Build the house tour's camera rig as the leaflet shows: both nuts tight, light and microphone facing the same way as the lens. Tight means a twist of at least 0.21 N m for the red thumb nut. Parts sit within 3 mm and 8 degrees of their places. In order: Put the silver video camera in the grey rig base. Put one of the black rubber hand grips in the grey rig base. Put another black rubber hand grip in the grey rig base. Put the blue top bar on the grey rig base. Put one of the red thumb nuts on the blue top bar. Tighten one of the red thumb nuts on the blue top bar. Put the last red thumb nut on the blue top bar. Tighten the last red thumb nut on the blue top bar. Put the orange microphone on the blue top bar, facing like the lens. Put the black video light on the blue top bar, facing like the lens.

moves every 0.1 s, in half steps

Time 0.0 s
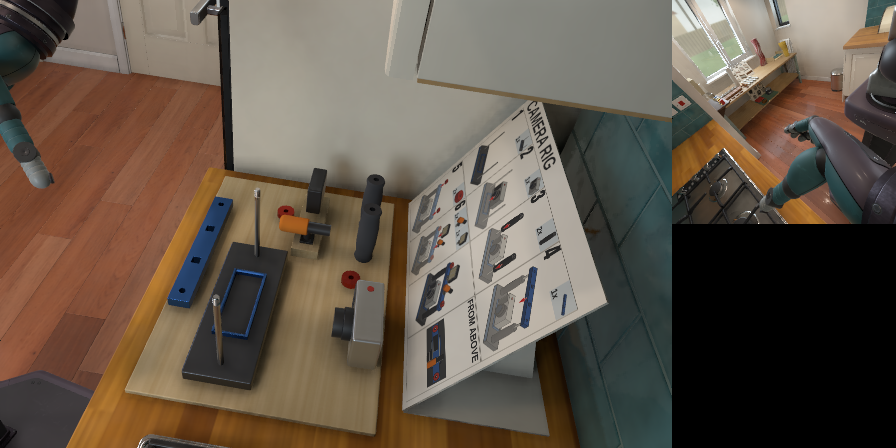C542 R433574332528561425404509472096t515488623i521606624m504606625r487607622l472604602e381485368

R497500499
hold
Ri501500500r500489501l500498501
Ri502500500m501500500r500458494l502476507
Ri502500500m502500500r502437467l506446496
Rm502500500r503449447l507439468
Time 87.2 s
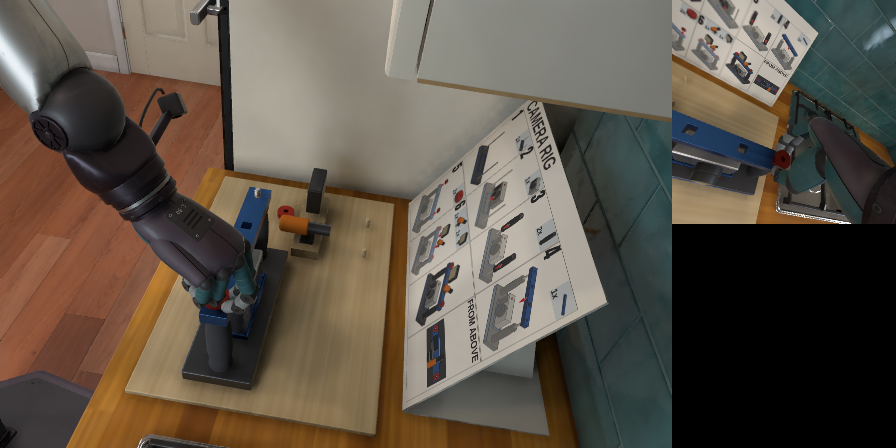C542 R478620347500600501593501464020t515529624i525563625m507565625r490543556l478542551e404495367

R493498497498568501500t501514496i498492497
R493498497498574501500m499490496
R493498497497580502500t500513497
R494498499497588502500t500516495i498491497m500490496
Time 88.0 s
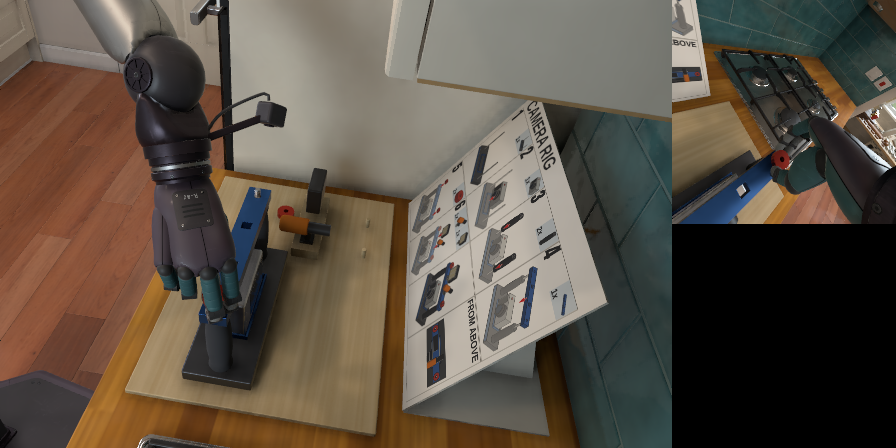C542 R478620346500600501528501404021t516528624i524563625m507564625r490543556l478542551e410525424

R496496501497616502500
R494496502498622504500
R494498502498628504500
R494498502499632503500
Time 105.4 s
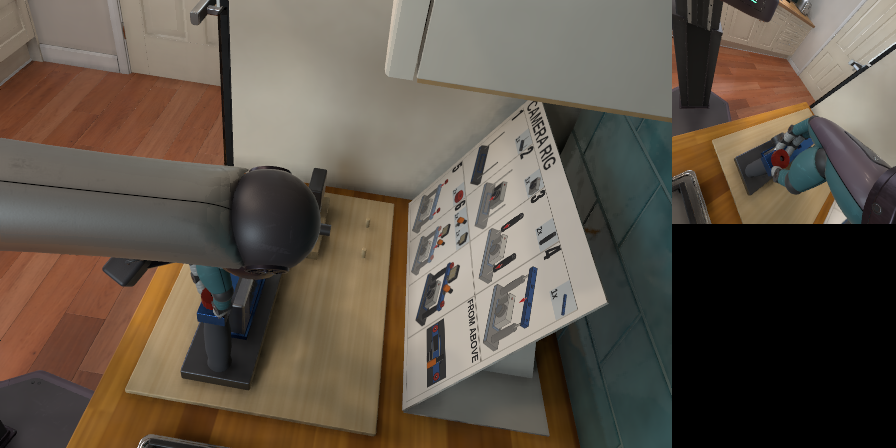C542 R478621347500600500458500591021t515528624i524565625m505564624r490541557l478541552e410548304

R497498502500622500500e405454454
R497498502500634500500r499502499
R497498502502634499500
R498498501502632499500
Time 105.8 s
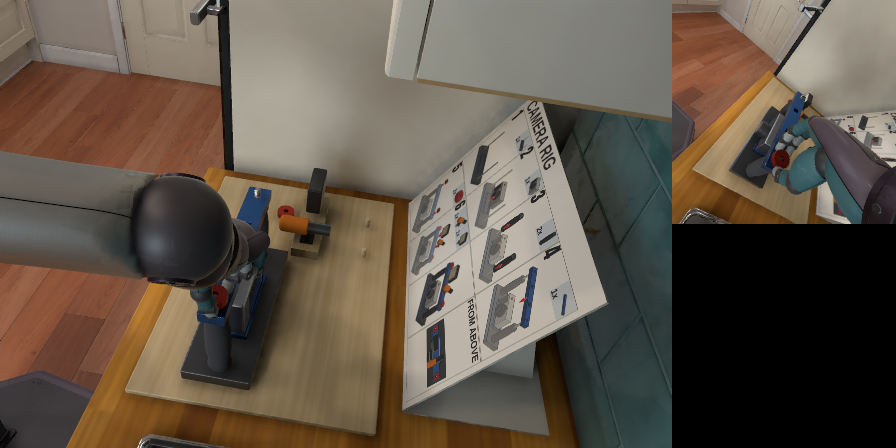C542 R478621347499600499513501599020t513528624i524564625m505564624r490543556l478542551e396539298

R499498503501628497500
R498498504501626497500
R498498504501622497500
R498498504501618497500
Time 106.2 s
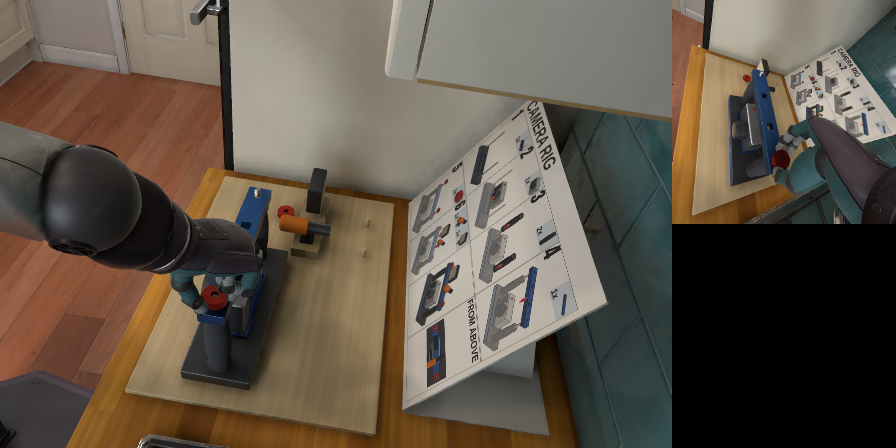C542 R478621347499600500577501564020t513528624i524564625m505564624r490543556l478542550e389520305

R498498504499610498500t506519494m501494498
R498498501499600498500
R498496501499590498500
R498496501499582498500
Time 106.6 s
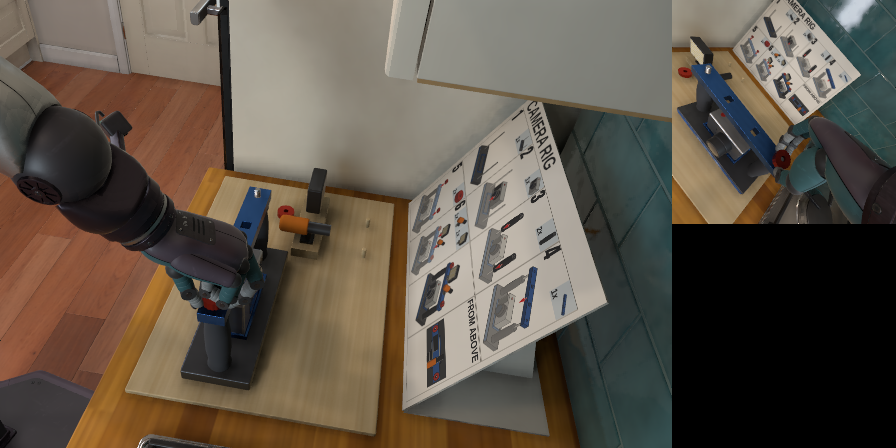C542 R478621347498600501599501515020t512529624i524564625m506565624r490543556l478542550e396501332

R498496501499576498500
R498496501499570498500
R498496501497566499500t507518495
R498496501497564499500
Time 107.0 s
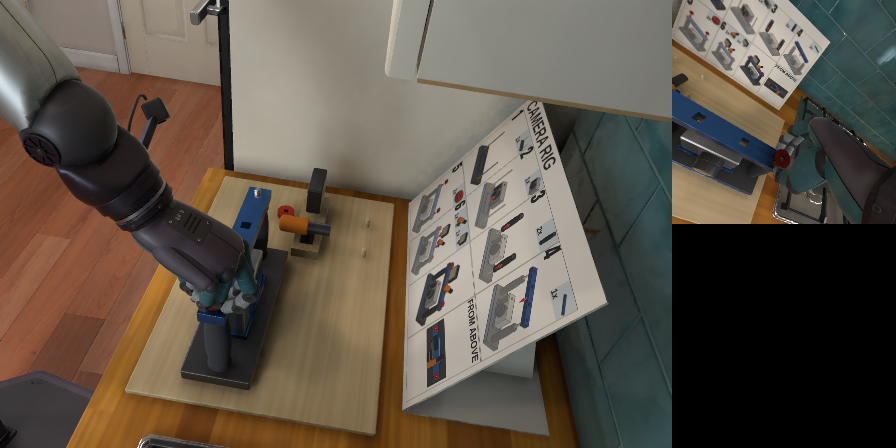C542 R477621347499600501597501476020t513529624i524564625m506565624r490543556l478542550e403495359

R499498503497564499500
R499498503497566499500i498491497
R499498503498572501500
R499498503498580501500
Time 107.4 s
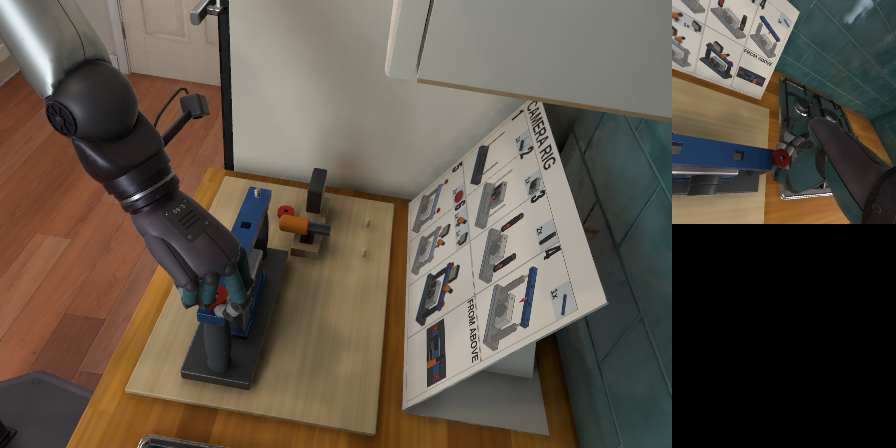C542 R477621347499600501583501445020t516529624i524565625m507565624r490543556l478542550e407499387

R501496502498588501500
R502496503497594499500
R502494503497598499500
R502494503496602498500
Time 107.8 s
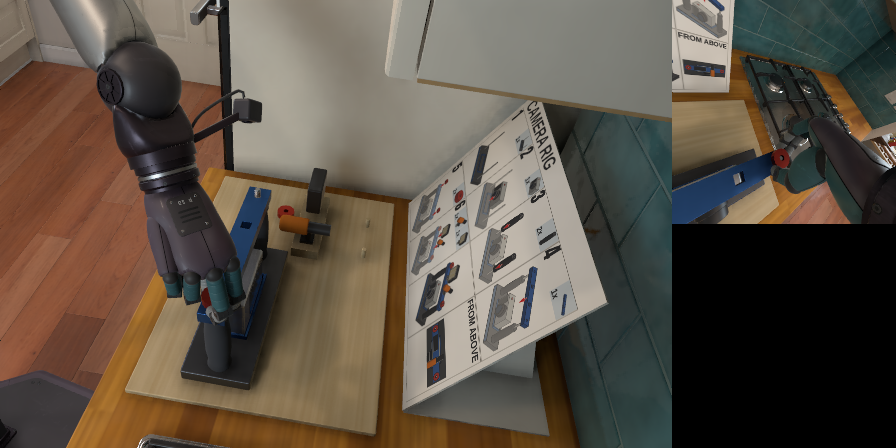C542 R477621347499600502549502413021t517529624i524565625m507564624r490543556l478542550e410519420

R502496503497608499500
R502496503497614499500
R501496502498620501500
R501496502498624501500
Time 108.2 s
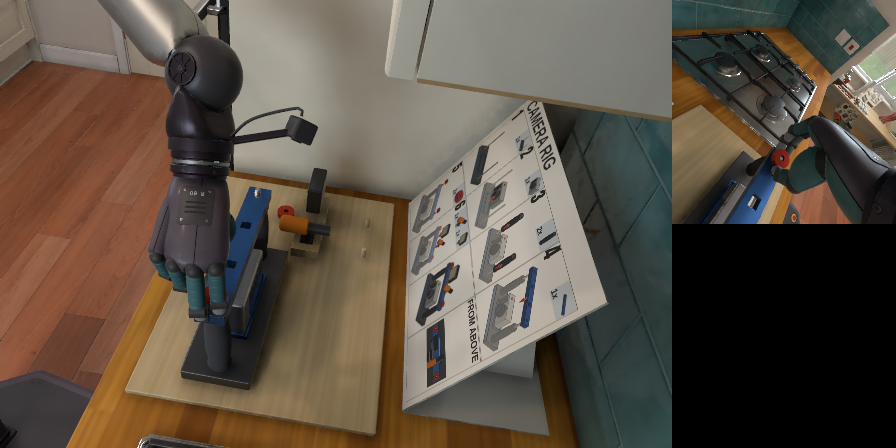C542 R478621347501600501493501400021t515529624i524565625m506565624r490543556l478542550e414541431

R500496500499630503500
R500496500499632503500e582564429
R500496500499604503500
R497496499499566503500
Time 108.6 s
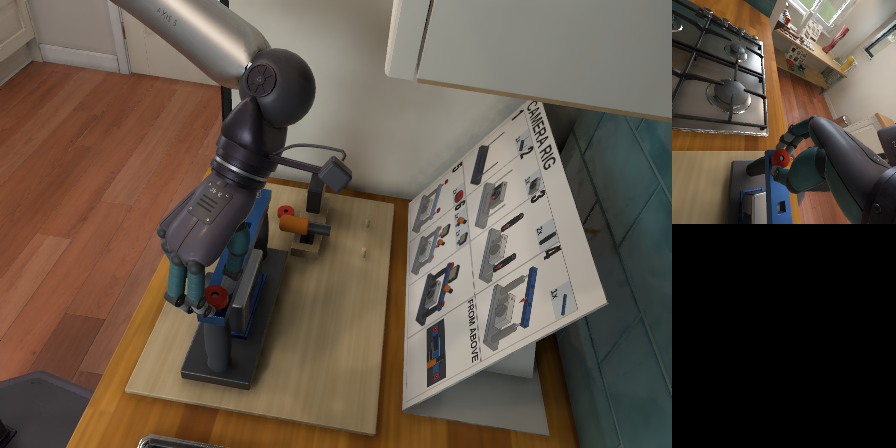C542 R478621347501600500433501426021t515529624i524565625m506565625r490543556l478542550e426552423

R497496499
hold
hold
hold
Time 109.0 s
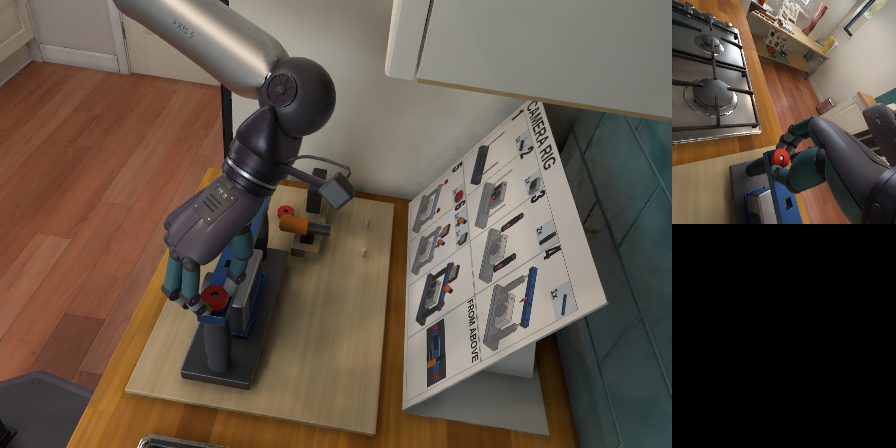C542 R478621347500600500424500435021t516529624i524565625m507565625r490543556l478542550e428553420

Rt503515496m500494498
R497496499500498500500t501506498i499496499m500497499
Rt500499500i500501500m500501500
R497498499500494500500t500497500i500503500m500503500
R497498499500484500500t500496500i500505500m500505500
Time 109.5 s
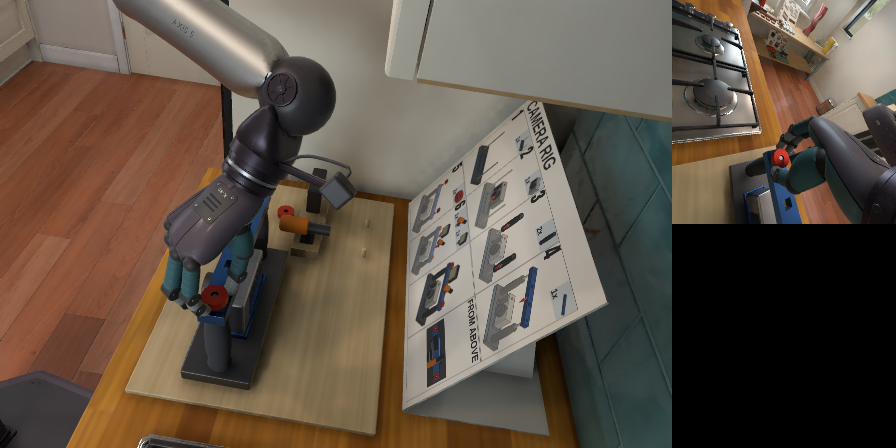C542 R478621347500600500424500435024t516528624i524567625m506566625r490543556l478542550e428553420

R497500499500466500500t500493500i500506500m500507500r500498504l500498503
R497500499500434500500i500504500m500505500r500499504l500499503
R497500499500402500500t500497500r500498507l501498505
R497498499500380500500r500500504l501499503e427448563
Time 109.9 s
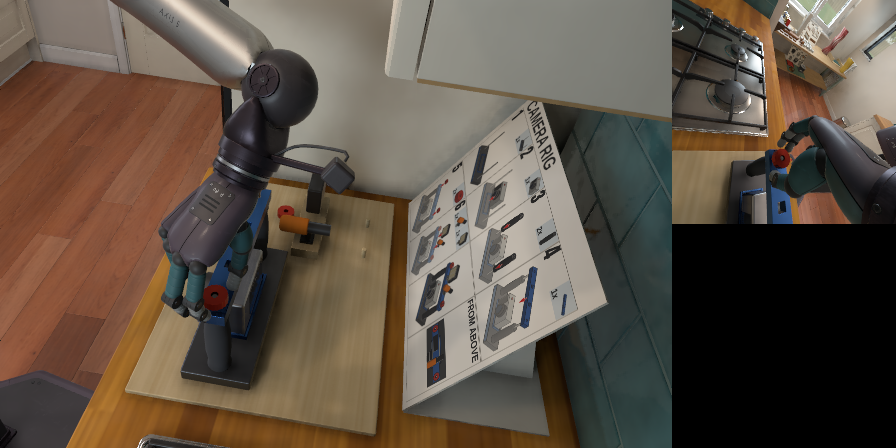C542 R478621347500600501444500417037t516521624i524573625m507573625r490541560l478540554e423550426

R496498501500370500500r500500503l501498503
R496498501499372498500r500500502l501499503
R494498499499378498500r500500502
R494498499497384499500r500500502
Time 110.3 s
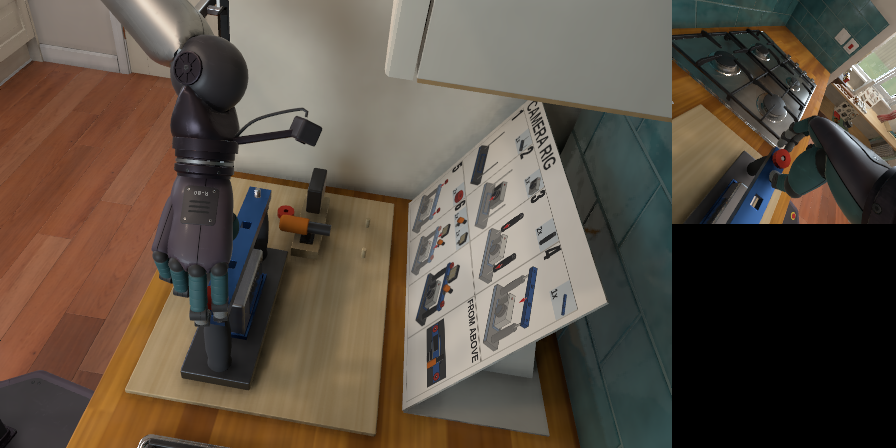C542 R478621347499600502500502400037t515521624i524573625m507573625r490541564l479539558e413537430

R494500499497390499500l500500501
R496500498499394498500r500499501l500500501
R496500498499400498500r500499501
R497498499501408497500t499500500
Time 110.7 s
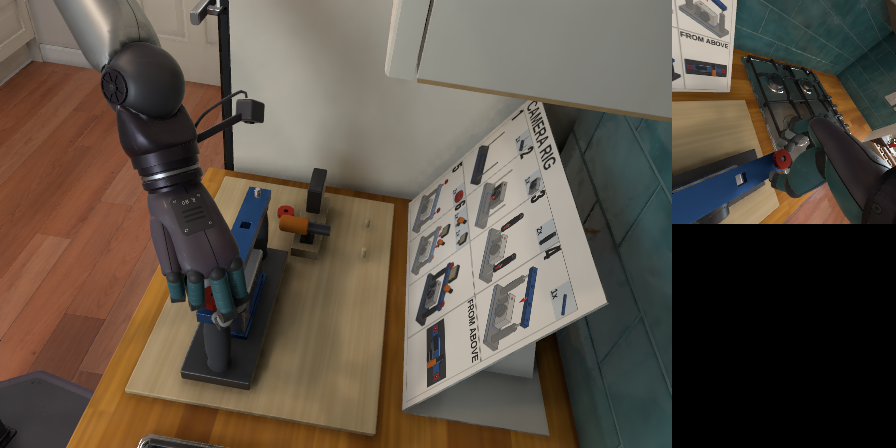C542 R478622347498600501555502416037t516521624i524573625m507573625r490541565l479539559e410514414

R497496499498416497500
R499490503499424496500
R501488504499430496500
R501490504501432497500
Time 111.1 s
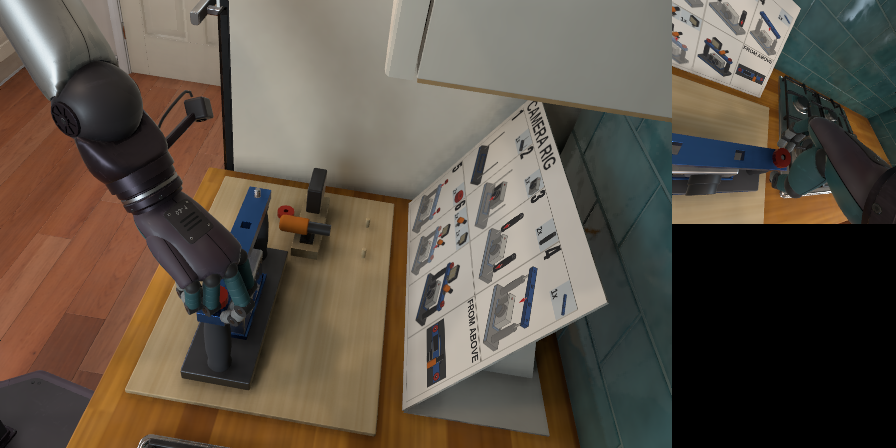C542 R477622347498600500585502448037t515521624i524573625m506574625r490540566l479539559e407498382

R500492500501434497500
R501492497503434498500
R498494497503432498500
R499494498503430498500
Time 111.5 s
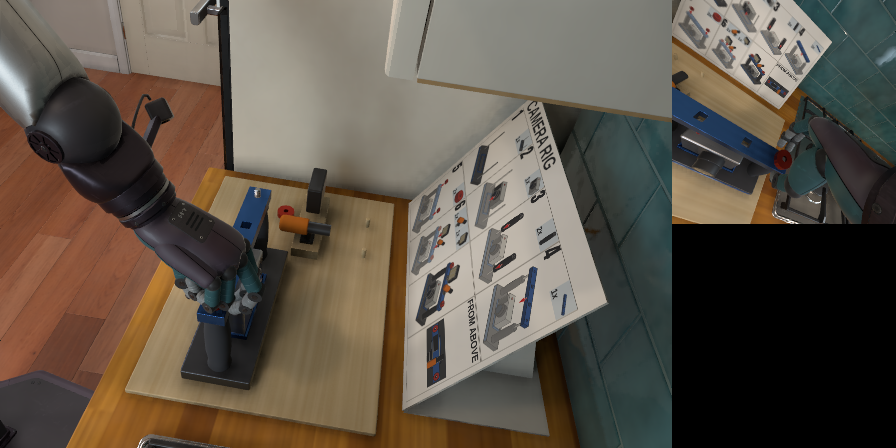C542 R478622347498600499599502485037t515521624i524573625m506573625r490540566l479539559e403496355

R499496498503426498500
R499496498503420498500
R499496496502406499500
R498494494502394499500
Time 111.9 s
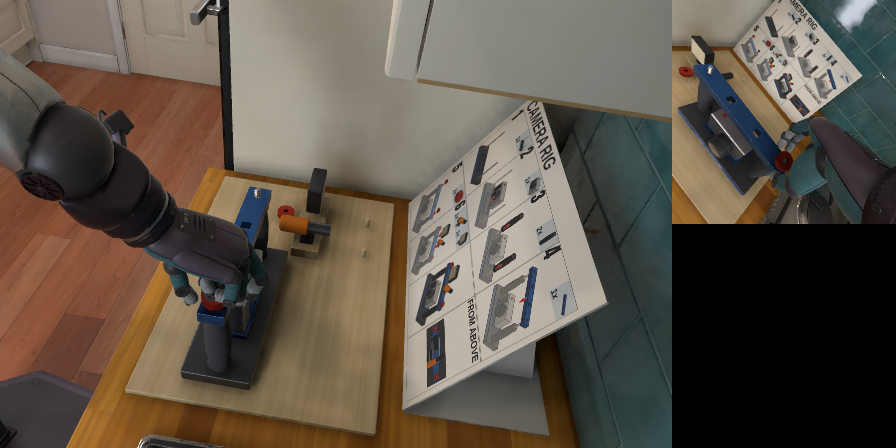C542 R478622348498600499596502526037t515521624i524573625m506573625r490540566l479539559e395504326

R500494493503384498500
R499494491504378499500
R495496493504372499500i500497500
R493498497503368501500
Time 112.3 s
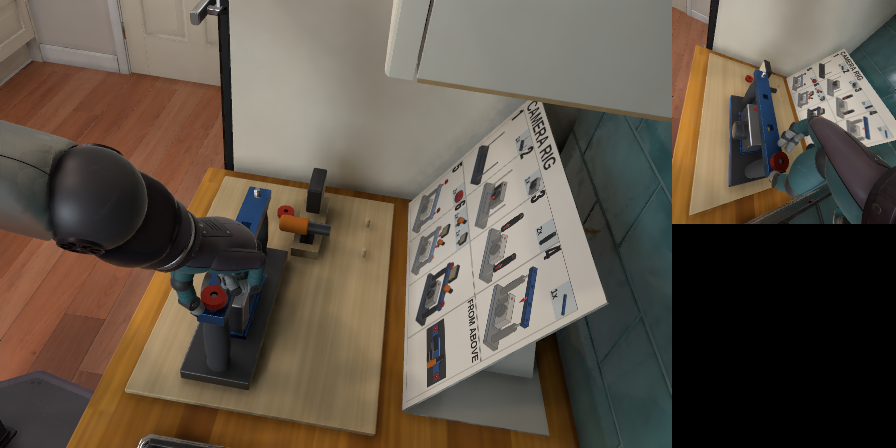C542 R478621347499600499563501578037t515521624i524573625m506573625r490540566l479539559e389527301

R496500498503366501500
R496502501503360501500
R497502502502354503500
R495502503502366503500
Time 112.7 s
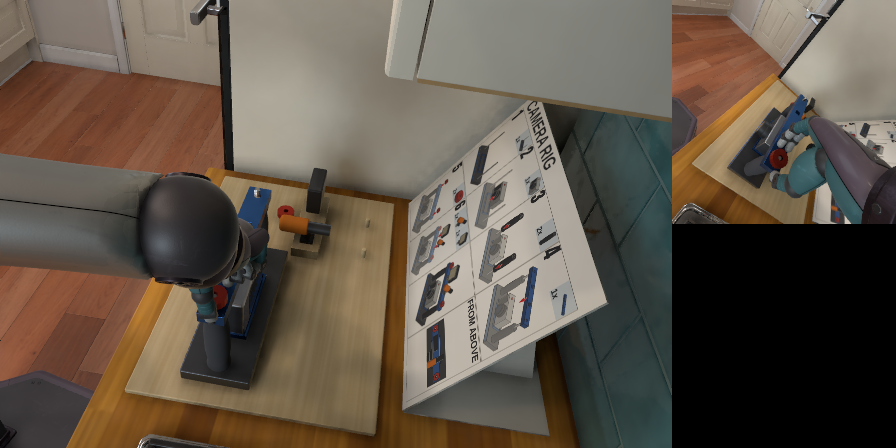C542 R478621346501600499496501600037t515521624i523573625m506573625r490540566l479539559e400544298

R496502505501404504500
R495502503
hold
hold
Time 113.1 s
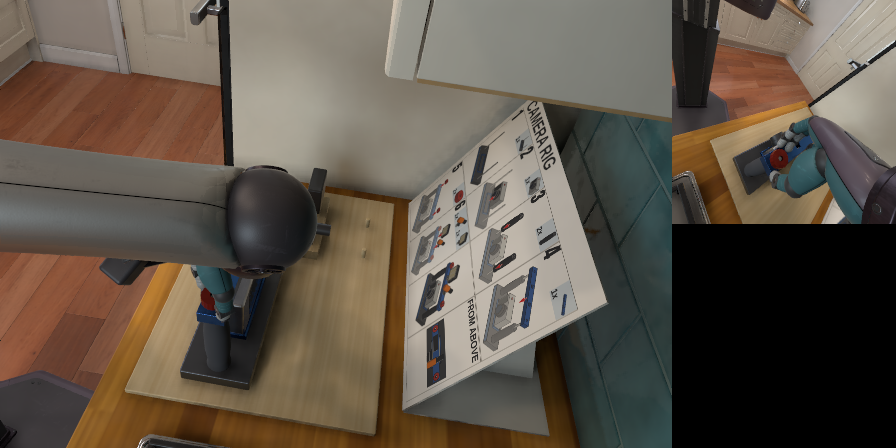C542 R478621347500600500457500590037t515521624i523573625m506573625r490540566l479539559e410548303

hold
hold
Rt500504500i500495500m500491500
hold
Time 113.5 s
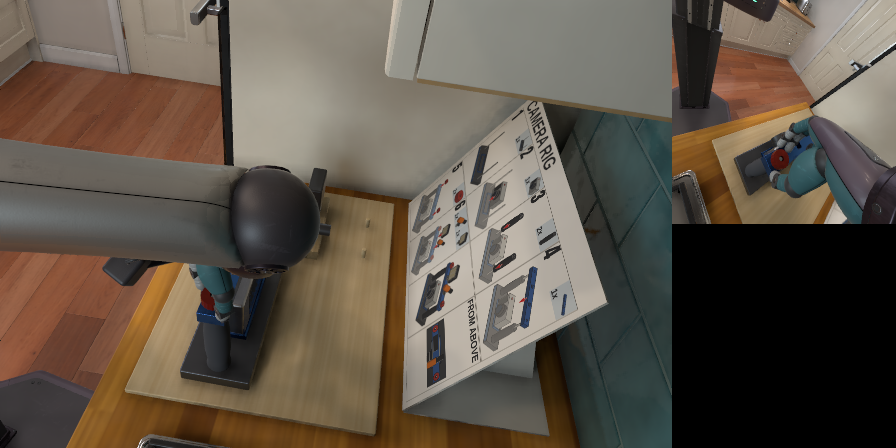C542 R478621347500600500456500590035t515522624i523572625m507571625r490540566l479539559e411548304

Rt500504500i500495500m500496500
Rt500503500i500495500m500497500
Rt500503500
Rt500503500
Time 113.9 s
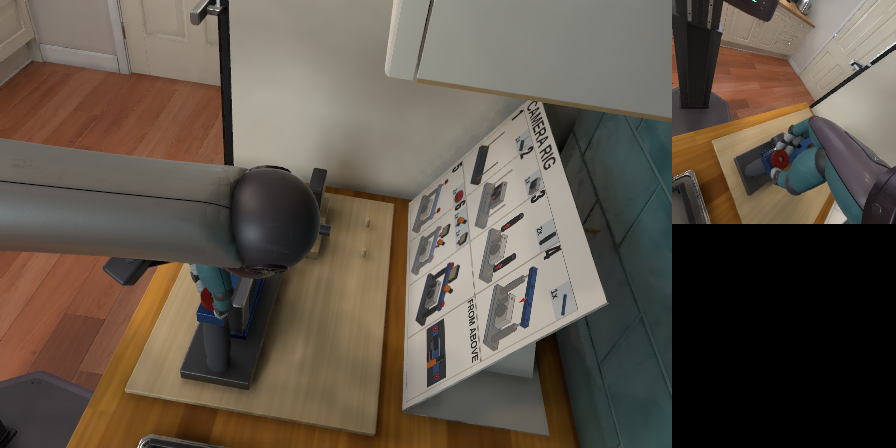C542 R478621347499600500456500590024t515526624i524566626m507565625r490540566l479539559e411548304

Rt500501500
Rt501509498i499495498m500496498r500500498l500501499
Rt501516495i499491497m499493497r500500497l501500497
Rt502519494i499490497m499492497
Ri499489497m499491497r500500497l501501497
Rt502518495r500500497l501500497
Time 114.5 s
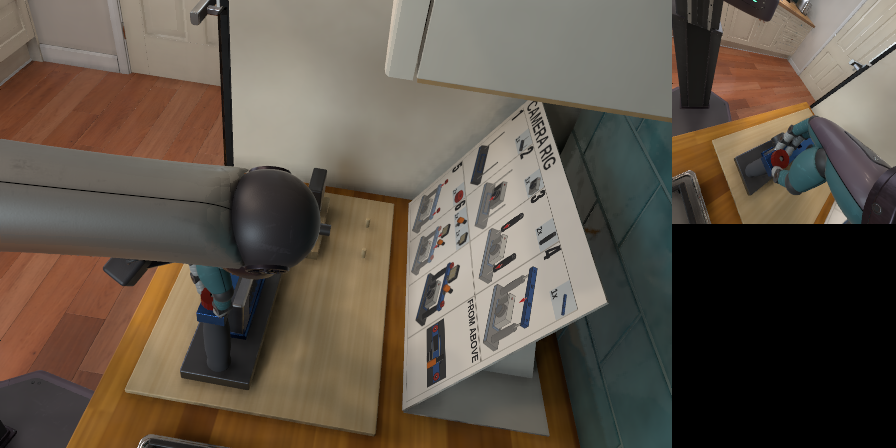C542 R478621347499600500456500590021t515528624i524565625m506564625r490540563l479539556e411549304

Rl500500498
Rm500492497r500500497l500500498
hold
hold
R498498501500542500500r500501498l500501498
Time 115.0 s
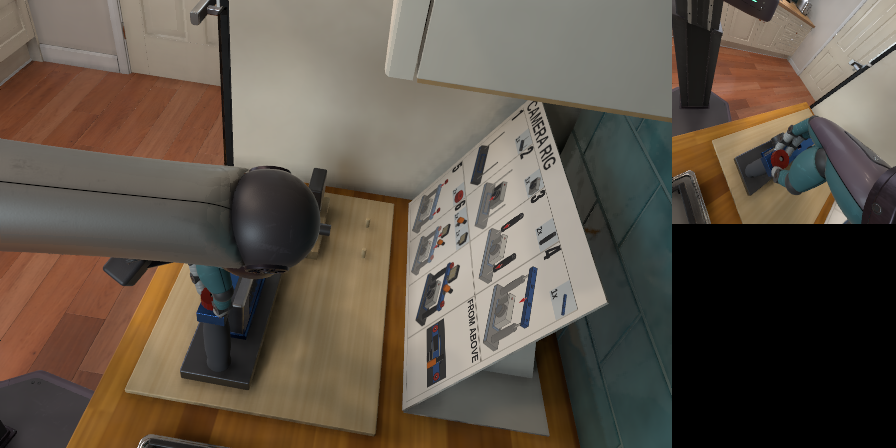C542 R478621347499600500456500590021t515528624i524564625m506563625r490540559l479540553e411549304

R498498501500586500500e431478460
R497498499500620500500
R497498499502634499500t502518495r500501499l500501499
R497498499502634499500
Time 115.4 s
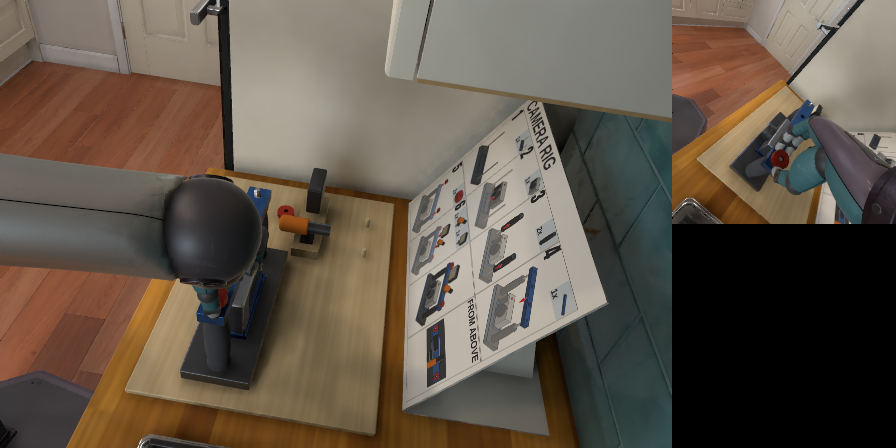C542 R478621347499600499504501600021t515528624i524564625m506563625r490541557l478541551e400543298

R498498501502632499500
R498498501502628499500t503517495i498491497m500493497r499501499l500501500
R497498502501624497500
R497498502499620498500i498492498m500494498r500501499
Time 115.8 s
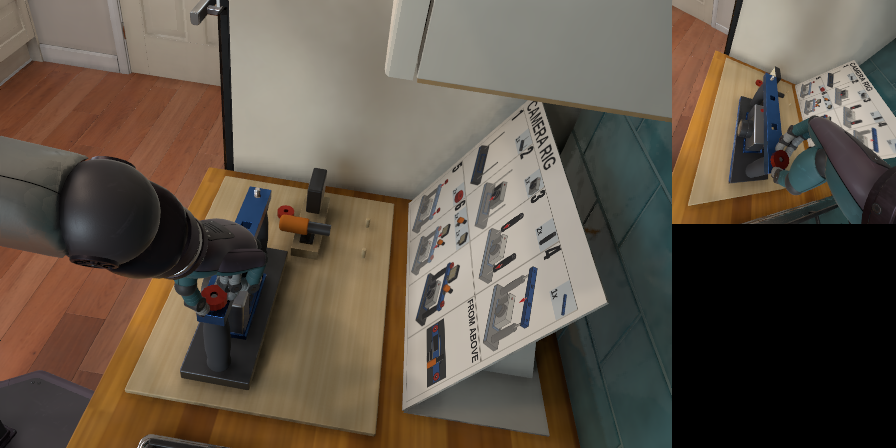C542 R478621347499600500566501575021t515527624i524564625m506563624r490542556l478542551e389527301

R497500502499616498500
R497498502499606498500t503519495i498491498m500493498
R497498502499598498500
R497498502499588498500
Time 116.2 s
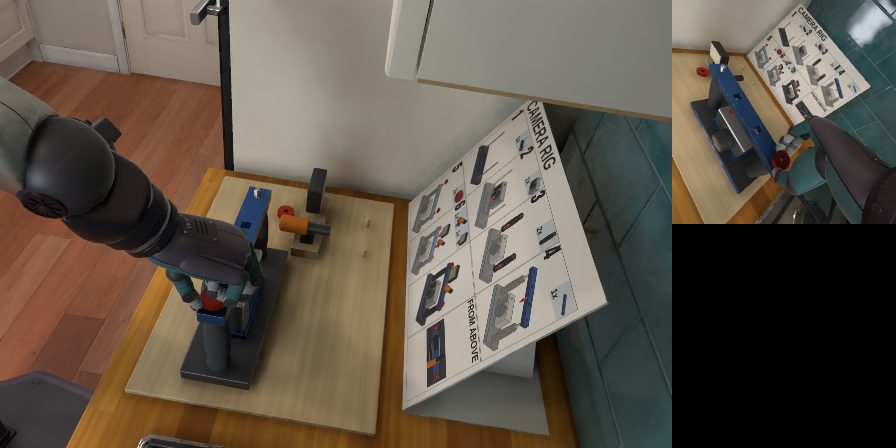C542 R478621347499600500594501533021t513527624i523563625m506563625r490543556l478542551e394505323

R498498501499582498500t505516496i499493498m500494498
R498498501499574498500t506515496
R498498501497570499500t506514497i499494498
R497498502497566499500t505513497m500495498
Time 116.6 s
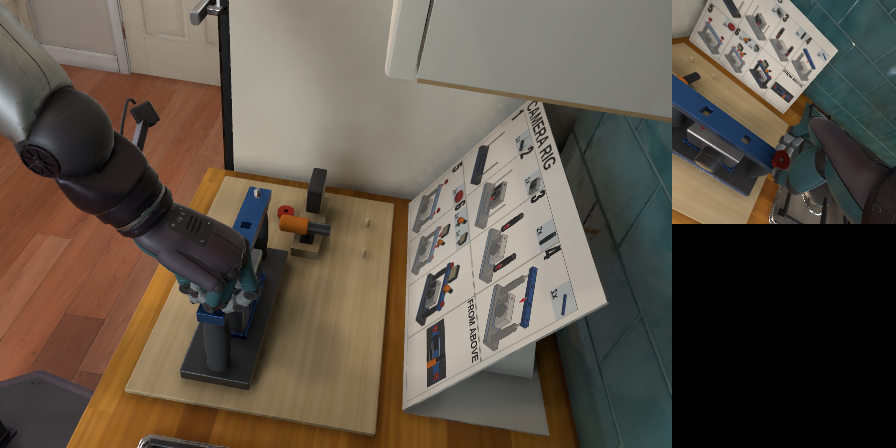C542 R478621347499600501599501486021t514527624i523564625m506563625r490543556l478542551e402496352

R497498502497566499500
R497498502498566501500t503514496i499493498
R498498504498566501500t503515496i499492498m500494498
R498498504498570501500t503516495i499491497m500493497
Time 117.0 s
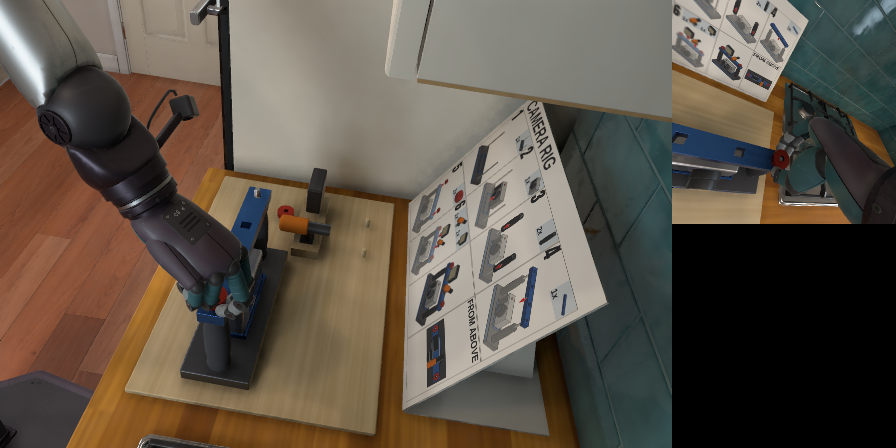C542 R477621347499600501590501457021t515528624i523565625m506563625r490543556l478542551e406497379

R499498503498578501500t503518495i499489497m500492497
R501498504498586501500
R501496504497592499500
R502494506496598501500
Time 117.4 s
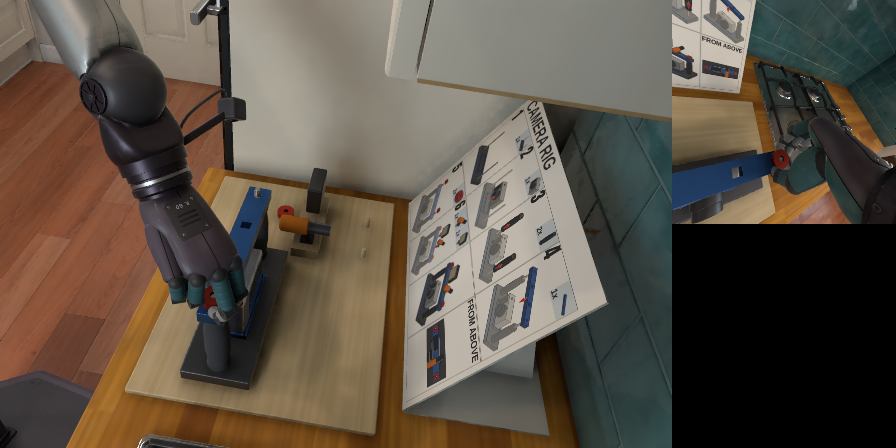C542 R477621346499600502560502420021t515528624i524564625m507563624r490543556l478542551e409512411

R502494506496602501500i498490497m499493498
R502496506497608499500t503515496i498492497m499494498
R501496504497612499500t504514496i498493498
R501496504498618501500m500495498
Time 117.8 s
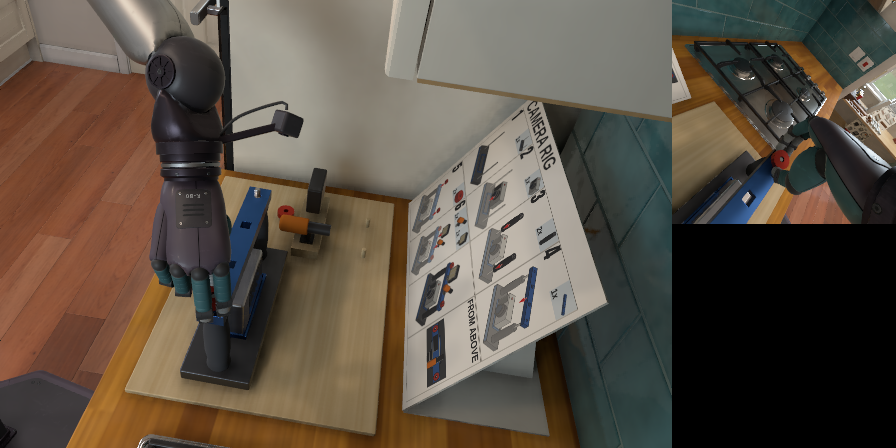C542 R477621347500600501517501401021t514527624i524564625m506563625r490543556l478542551e412536430

R501498504499624503500t504515496i499492498m500494498
R499498503499630503500
R499498503499632503500
R499496503499606503500
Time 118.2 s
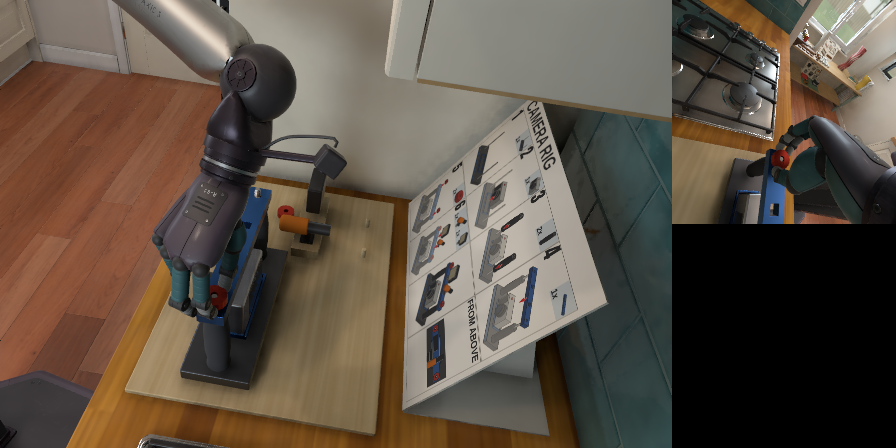C542 R478621347501600500454501411021t515528624i524565626m506564625r490543556l478542551e423549426

R500496500499568503500
R498496501t503513497m500493497
R498498501t503512497
hold
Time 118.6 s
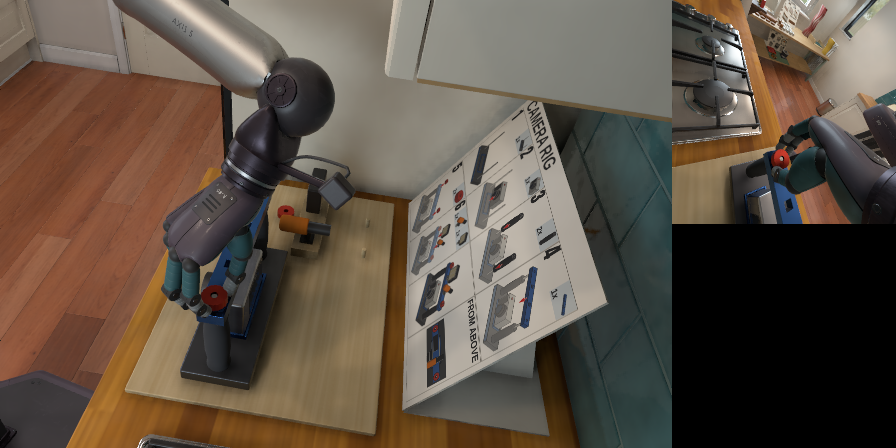C542 R478621347500600499424499435021t515528624i524565626m506564625r490543556l478542551e428552420

hold
Rt503510498i499493498m500494498
Rt501505499i499497499m500497499
R500496500502496499500t500499500i500501500m500501500
R500498500502494499500t500498500i500503500m500503500e497508507
R498498501503482501500t500496500i500504500m500504500e490502514
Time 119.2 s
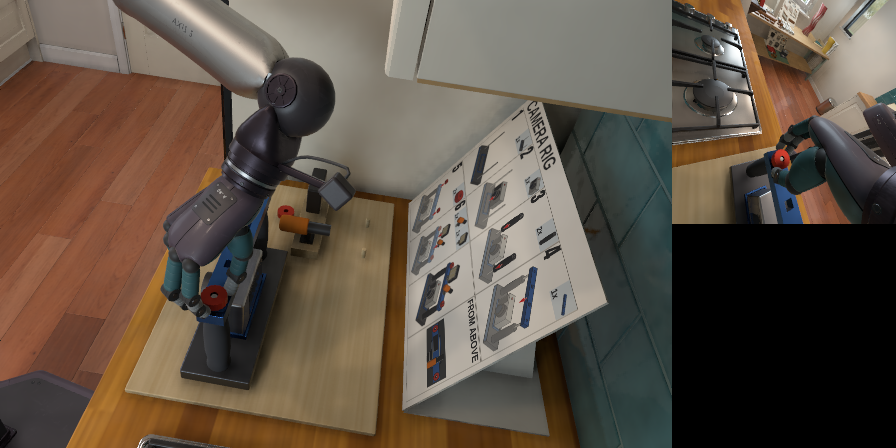C542 R478621347500600500424500435025t514527624i524567626m506566626r490543556l478542551e428552420

R497500502501466502500t501493500i500507500m500507500r500498502l500499501
R497500502501432502500t501495500m500507500r500498506l501498505
R497498502500400500500i500503500m500504500r500500505l500499503
R496498501500378500500r500499503l501498505e425448564
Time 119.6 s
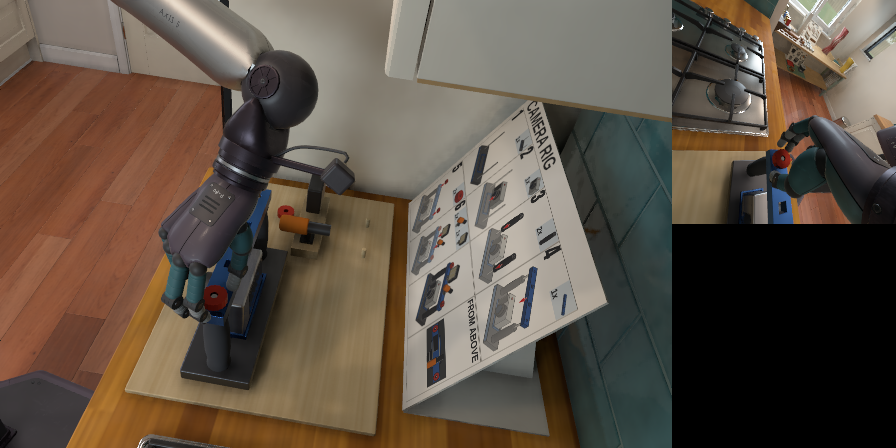C542 R478621347500600501439500421037t515521624i524573626m506573626r490541560l478540554e423550425

R496496501499370498500m500499500r500500502l500499504
R496498501497372499500r500500502
R497498499497376499500r500500502l500500502
R496498501497382499500r500500502
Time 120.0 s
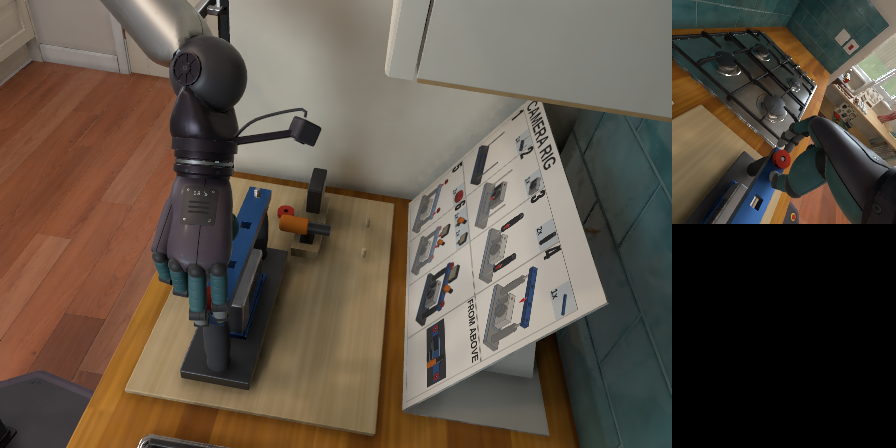C542 R478621347499600501508501400037t515521624i524573626m506573625r490541563l478539558e413537430

R494498499499388498500r500500502l501500501
R494498499499392498500r500500502
R494500499499396498500
R497498499499404498500
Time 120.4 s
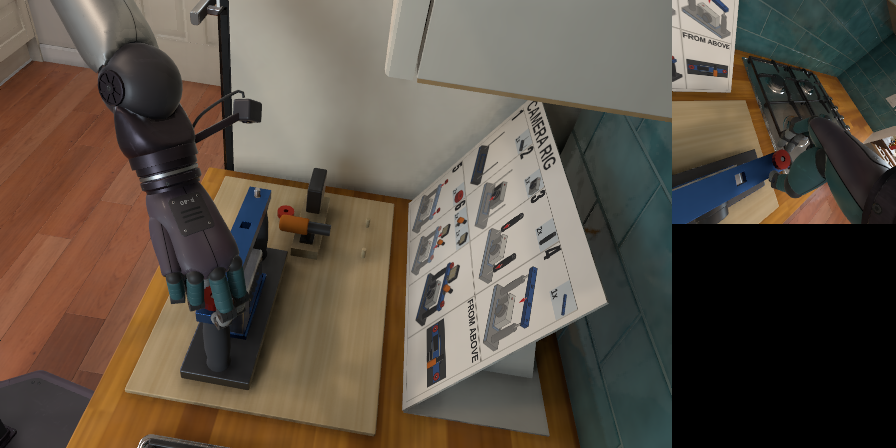C542 R477622347498600501561502421037t516521624i524573626m506573625r490541565l479539559e410513412

R498496501501414497500
R501490502499422496500
R502488503499428496500
R503488505501432494500
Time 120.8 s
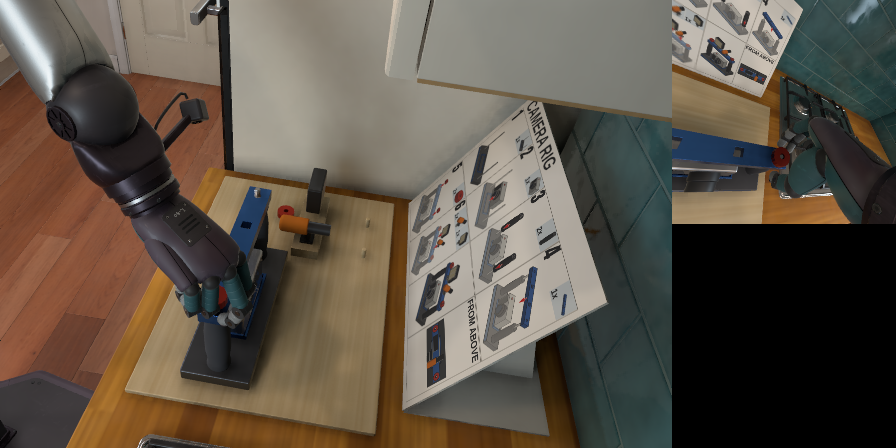C542 R477622346498600500589502454037t515521624i524573626m505573625r490541566l479539559e407498380

R502490506502434496500m501500500
R500492500503434498500
R499494498502434499500
R498496497502430499500
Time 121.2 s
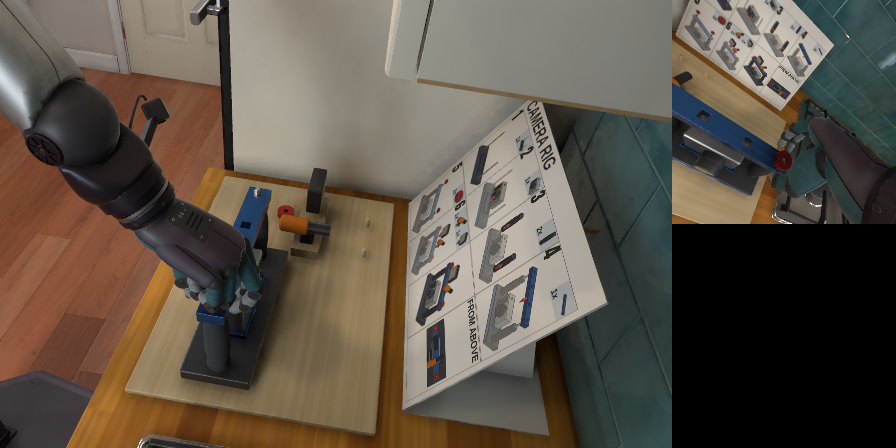C542 R478622348499600500599501488037t515521624i524573626m506573625r490541566l479539559e402496353

R498496497502426499500
R498496497502418499500
R499496496503406498500
R500494493503396498500
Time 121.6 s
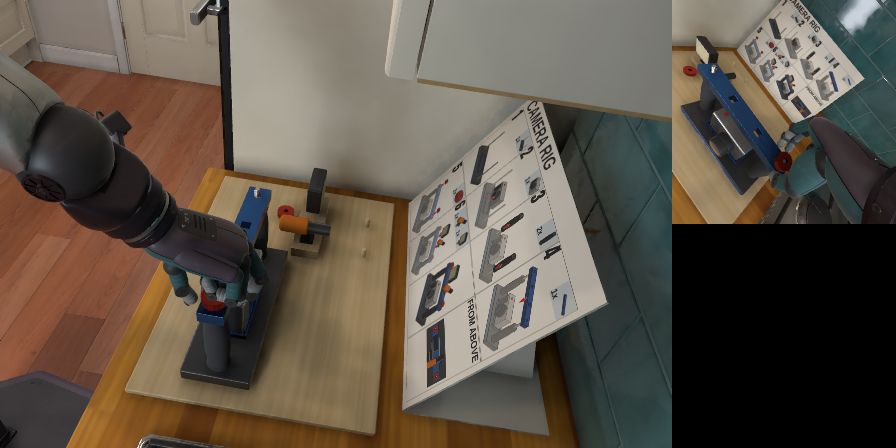C542 R477622348498600499596502529037t515521624i524573626m506573625r490541566l479539559e394505325

R499494491503388498500
R499494491504382499500
R497496495503376501500i500497499
R494498499503370501500i501495499
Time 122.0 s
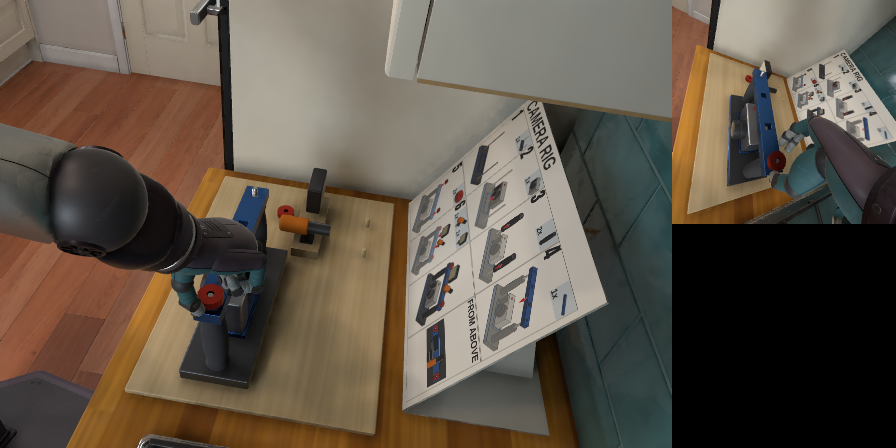C542 R479621347500600499562501578039t515521624i523576626m506573625r490541566l479539559e389528300

R491500501503366501500i501495499
R491502501501360502500i501494499
R491504501501354502500
R494504502501366502500i502496499
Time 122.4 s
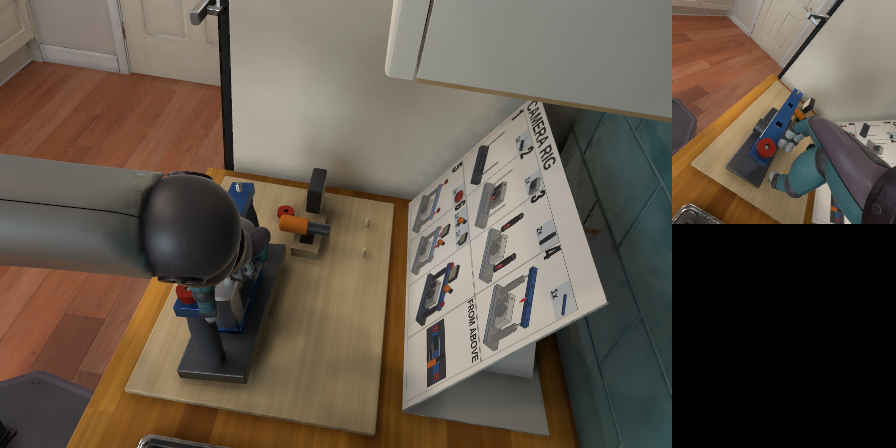C542 R478620347501600500496500600036t515521624i523572625m506573625r490541566l479539559e400545298

R494504502501404504500i502498500
hold
Ri502502501
Ri502504501
